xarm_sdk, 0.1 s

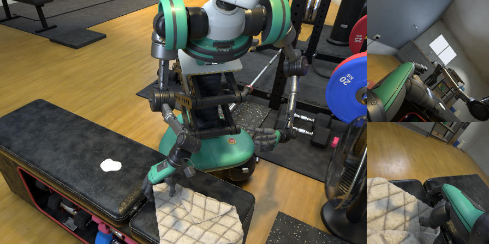R 556 -332 501, 7 2 -100, -3 -100 -3, 54, tips 15 12 124, 21 81 125, 4 81 125, -12 82 122, -27 81 111. L 389 77 568, -21 -96 17, -95 16 -29, 96, tips 15 12 123, 21 -106 124, 4 -106 125, -13 -107 122, -28 -104 102. Camera 1169 -402 1268, -78 19 -59, 23 97 1
right.set_servo_cartesian([556.3, -331.5, 501.0, -178.5, -4.2, -2.0])
right.set_gripper_position(475)
right.move_thumb(15.1, 12.3, 124.5)
right.move_index(20.9, 81.0, 125.3)
right.move_middle(4.1, 81.0, 125.3)
right.move_ring(-12.4, 81.7, 121.7)
right.move_little(-26.7, 80.9, 111.3)
left.set_servo_cartesian([388.9, 76.8, 567.9, -59.7, -70.6, 138.7])
left.set_gripper_position(850)
left.move_thumb(15.1, 12.0, 123.1)
left.move_index(21.1, -105.6, 124.2)
left.move_middle(4.0, -106.2, 125.3)
left.move_ring(-12.6, -106.9, 121.5)
left.move_little(-28.1, -104.4, 102.2)

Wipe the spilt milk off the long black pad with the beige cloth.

right.set_servo_cartesian([555.6, -332.0, 499.1, -178.6, -4.5, -1.7])
right.set_gripper_position(442)
right.move_thumb(15.1, 15.3, 124.5)
right.move_index(20.9, 78.0, 125.3)
right.move_middle(4.1, 79.0, 125.2)
right.move_ring(-12.4, 79.9, 121.6)
right.move_little(-27.7, 84.1, 109.3)
left.set_servo_cartesian([388.7, 76.8, 567.8, -59.7, -70.7, 138.7])
